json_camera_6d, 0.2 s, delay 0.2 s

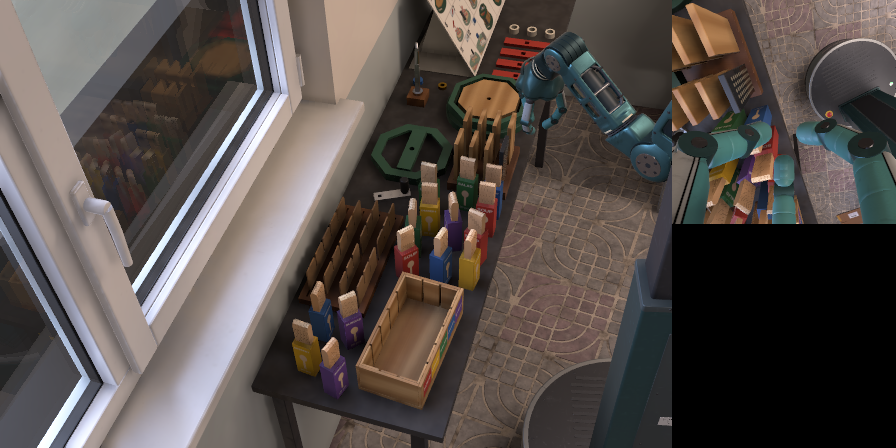R 438 -222 1893, 9 67 73, 40 65 -65, 26, tips 0 -21 152, 18 11 152, -18 11 152. Base. Camera 1527, -9 -68 -73
{"arm": {"position": [0.438, -0.222, 1.893], "rotation": [0.912, -0.352, 0.210, 0.399, 0.651, -0.646], "gripper": 0.026, "thumb": [0.000, -0.021, 0.152], "index": [0.018, 0.011, 0.152], "middle": [-0.018, 0.011, 0.152]}, "base": [0.000, 0.000, 0.000]}

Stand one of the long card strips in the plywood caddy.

{"arm": {"position": [0.438, -0.222, 1.893], "rotation": [0.912, -0.352, 0.210, 0.399, 0.650, -0.646], "gripper": 0.026, "thumb": [0.000, -0.021, 0.152], "index": [0.019, 0.011, 0.152], "middle": [-0.019, 0.011, 0.152]}, "base": [0.041, 0.005, 0.247]}
